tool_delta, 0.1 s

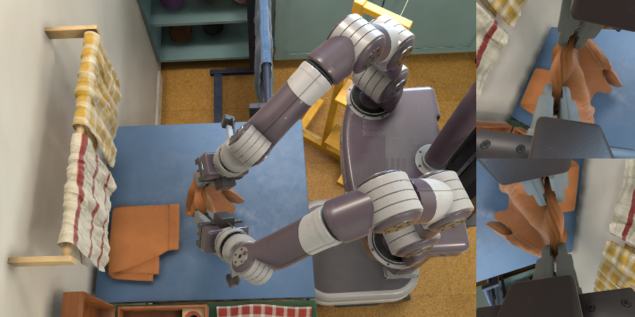R -125 1076 423, -48 88 4, -86 -46 -23, 8. L -129 1106 345, -50 63 59, 86 46 23, 11. Base. Camera 2246, -4 91 40, 100 5 0

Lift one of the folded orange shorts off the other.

R500500500500500500498 L500500500500500500497 B500500500
